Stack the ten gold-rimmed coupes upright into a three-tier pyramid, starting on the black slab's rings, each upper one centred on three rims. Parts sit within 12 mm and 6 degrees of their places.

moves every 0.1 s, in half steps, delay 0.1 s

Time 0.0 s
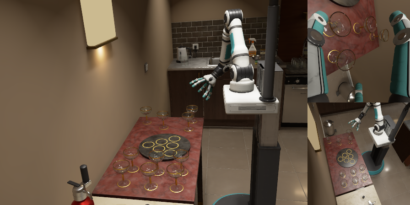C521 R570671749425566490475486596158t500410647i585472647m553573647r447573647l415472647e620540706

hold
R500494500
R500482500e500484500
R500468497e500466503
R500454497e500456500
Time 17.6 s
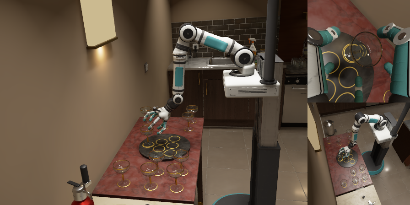C521 R483694665430571500522521595112t500436647i560480646m538553647r463551647l440481647e546550665

R493466408498476501500
R479472407498476501500
R468476408498474501500
R459480410498472501500
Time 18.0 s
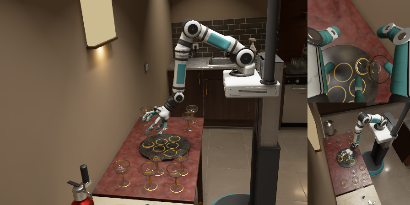C521 R479688644431571487504522597112t500436647i560480646m538552647r463551647l440481647e549545655

R453484415500472503500
R451486416500472503500
R450486415498472501500
R448488413498472501500
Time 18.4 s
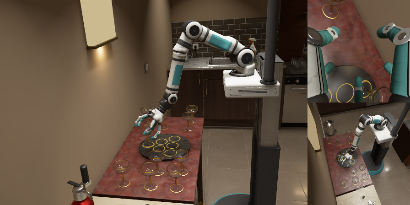C521 R468685624434570473483522596112t500436647i560480646m538552647r463551647l440481647e549548649

R451494413498472501500
R453500415498472501500
R453506412497472502500
R454512414497474502500
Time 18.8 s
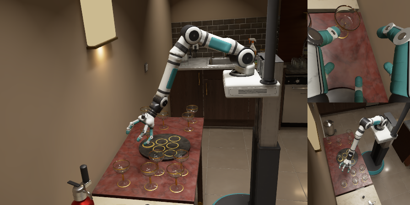C521 R456686603440569459463522590112t500436647i560480646m538552647r463551647l440481647e546556643

R457518417497476502500
R460524424497478502500
R471528444497484502500
R482526468498490501500
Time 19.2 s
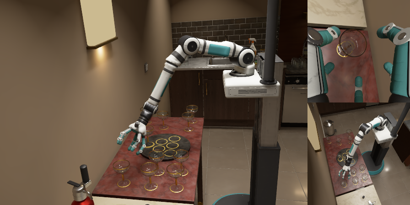C521 R447692586447568449449523583112t500436647i560480646m538552647r463551647l440481647e542569638

R493514488
hold
hold
hold
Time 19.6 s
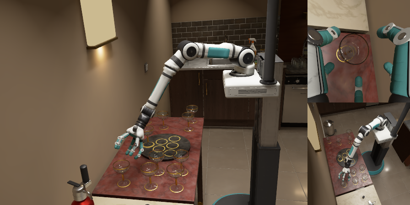C521 R446694585448568448448523582112t500436647i560480646m538552647r463551647l440481647e541572638

hold
R498514497500500503500
R491530492
R487546487
R487554487
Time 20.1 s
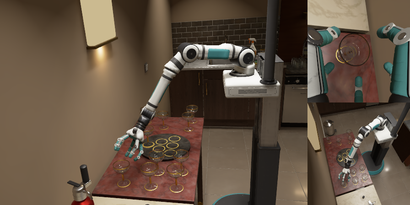C521 R444699583447567448447523582112t500436647i560480646m538552647r463551647l440481647e540580636

R490560490
R491556492
R495544494
R500528497
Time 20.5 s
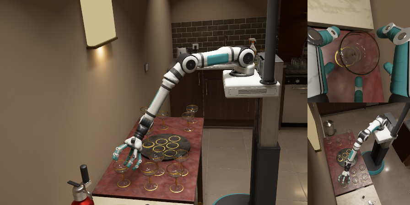C521 R442712580447567448447523582112t500436647i560480646m538552647r463551647l440481647e539594635

R503512500
hold
R502498503498500501500
hold
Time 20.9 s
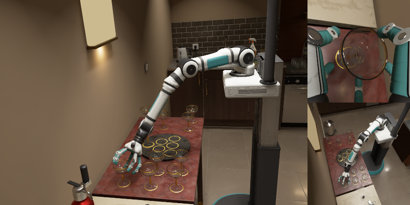C521 R441715580447567448447523582112t500436647i560480646m538552647r463551647l440481647e539597635

hold
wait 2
R503496500
R503494500
hold
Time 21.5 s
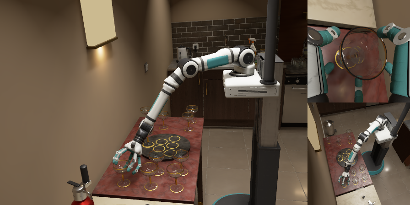C521 R441715580447566447447523582112t500436647i560480646m538552647r463551647l440481647e539597635

R504496502
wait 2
Rt500503500i496501500m498498500r502497500l503501500
Rt500507500i493502500m496495500r504494500l507502500
Rt500509500i490503500m494493500r506492500l510503500
Rt500510500i490504500m494491500r507491500l511503500
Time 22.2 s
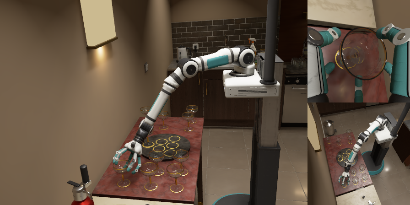C521 R441715580447566447447523582103t500441647i556482646m536549647r465548647l444482647e539597635

Rt500510500i495502500m494491500r503496500l505502500
Rt500505500i495502500m497496500r503496500l505502500
Rt500503499m498497499
Rt500507498i490503498m493490498r507491498l510503498
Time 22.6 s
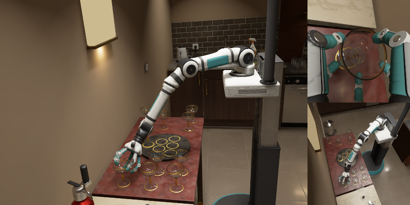C521 R441714580447566447447523582089t500447647i548485647m532544647r470541647l452485647e539597635

Rt500513497i484505496m489483496r510486496l516505496
Rt500514497i485505496m488482496r510487496l516505496
R505486506500502500500t500517497i487504497m487480495r508489497l513504497
R507468512t500515497i496501499m490482496r503496499l504501499
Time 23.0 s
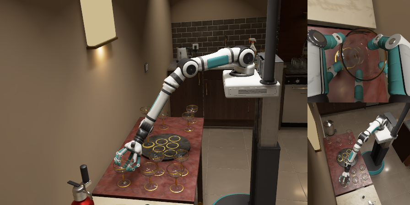C521 R441714580447566447447523582076t500448646i532490643m529543647r480528643l468490643e539595635

R510446525500506500500t500512498i503499501m494485497r499502501l497499501
R519432546500512500500t500509499i508497503m497487498r497505502l494498502
R530434563500516500500t500508499i509497503m499489499r496506502l493498502
R539442574500520500500t500506499i508498502m499491499r496505501l494498501
